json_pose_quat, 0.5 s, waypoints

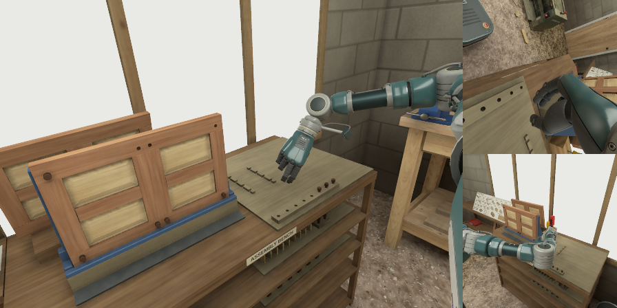R 455 -386 137, 42 -7 -90, -11 99 -13, 21, tips 15 29 124, 24 65 125, 7 65 125, -10 40 66, -21 39 59. Base. Camera 174 297 567, 53 -73 -43, -83 -55 -8
{"arm": {"position": [0.455, -0.386, 0.137], "rotation": [0.213, -0.066, 0.973, -0.051], "gripper": 0.021, "thumb": [0.015, 0.029, 0.124], "index": [0.024, 0.065, 0.125], "middle": [0.007, 0.065, 0.125], "ring": [-0.010, 0.040, 0.066], "little": [-0.021, 0.039, 0.059]}, "base": [0.000, 0.000, 0.000]}

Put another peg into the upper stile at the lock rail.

{"arm": {"position": [0.392, -0.510, 0.065], "rotation": [0.050, -0.087, 0.995, 0.005], "gripper": 0.022, "index": [0.025, 0.065, 0.126], "middle": [0.007, 0.065, 0.126]}}
